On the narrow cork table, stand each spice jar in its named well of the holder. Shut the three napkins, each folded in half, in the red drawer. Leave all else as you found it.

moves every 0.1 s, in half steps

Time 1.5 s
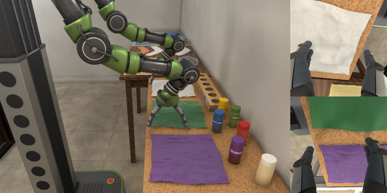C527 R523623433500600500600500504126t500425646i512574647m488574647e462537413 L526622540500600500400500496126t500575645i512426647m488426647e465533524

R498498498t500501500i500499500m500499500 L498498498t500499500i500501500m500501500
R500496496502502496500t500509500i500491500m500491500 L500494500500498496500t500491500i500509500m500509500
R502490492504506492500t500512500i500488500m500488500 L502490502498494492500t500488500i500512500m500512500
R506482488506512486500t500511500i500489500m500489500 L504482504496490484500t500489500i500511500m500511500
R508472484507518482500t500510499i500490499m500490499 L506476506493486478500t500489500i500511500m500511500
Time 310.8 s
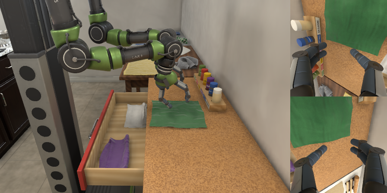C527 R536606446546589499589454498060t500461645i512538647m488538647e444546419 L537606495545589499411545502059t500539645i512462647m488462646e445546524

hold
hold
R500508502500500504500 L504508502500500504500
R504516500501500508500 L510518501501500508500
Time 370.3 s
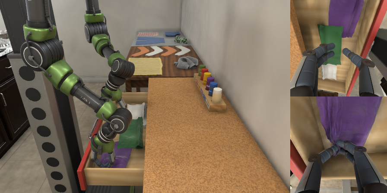C527 R460657405495600500600505498000t500492646i512504647m488505647e417544421 L467628454511599500401511502019t500519645i512483646m488483646e438546526

R500516498
R500514498
R500510500500500502500
R502508500
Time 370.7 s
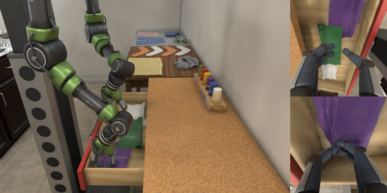C527 R460659405494600500600506498000t500492646i512504647m488505647e420545420 L467628454511599500401511502019t500519645i512483646m488483646e438546526

hold
R500504500
hold
hold
hold
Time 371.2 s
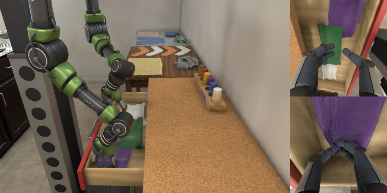C527 R460660405494600500600506498000t500492646i512504647m488505647e422545420 L467628454511599500401511502019t500519645i512483646m488483646e438546526

Rt500511495m500491496
Rt500506496i500497497m500496497
Rt500497499i500506499m500505499
Rt500490500i500512500m500511500
Rt500489500i500513500m500512500
Rt500491501i500510501
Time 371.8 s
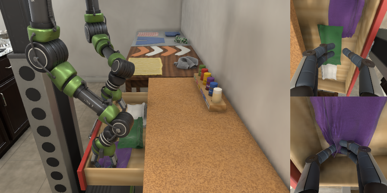C527 R460660405494600500600506498011t500485645i512513646m488513647e422545420 L467628454511599500401511502019t500519645i512483646m488483646e438546526

Rt500496500i500505500m500504500
Ri500501500
hold
R498496500t500498501
R500496502
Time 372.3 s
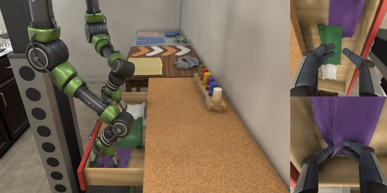C527 R460660404494600500600506498017t500483645i512517646m488517647e422545419 L467628454511599500401511502019t500519645i512483646m488483646e438546526

R502494502
R504494502
R504490500
R502488500t500501499
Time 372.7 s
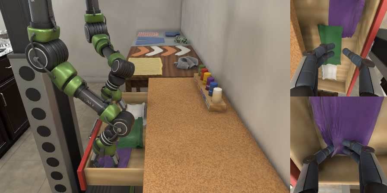C527 R461659405493600500600507498019t500481646i512517646m488517647e422545419 L467628454511599500401511502019t500519645i512483646m488483646e438546526

hold
hold
hold
hold
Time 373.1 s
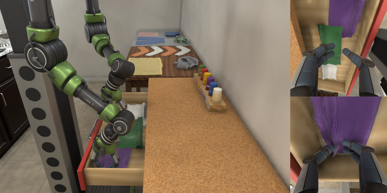C527 R461658404494600500600506498018t500482645i512517646m488517647e421545420 L467628454511599500401511502019t500519645i512483646m488483646e438546526

R498488502500500498500
R498474502500500496500
R496458504499500492500
R499450506499500490500
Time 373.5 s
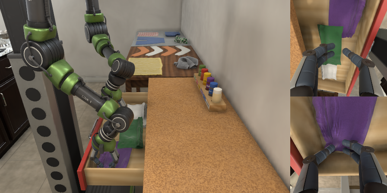C527 R461654405496600500600504498018t500482645i512517646m488517647e417544421 L467628454511599500401511502019t500519645i512483646m488483646e438546526

R501446510499500488500
R507444511499500488500
R513448515499500488500
R519452514499500490500
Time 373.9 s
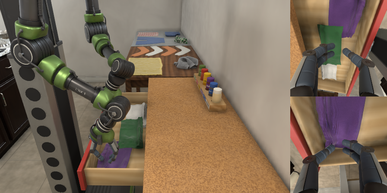C527 R462645407502600500600498498018t500482645i512517646m488517647e409542422 L467628454511599500401511502019t500519645i512483646m488483646e438546526

R519462514501500492500
R517470512
R509482509
R505490506500500498500
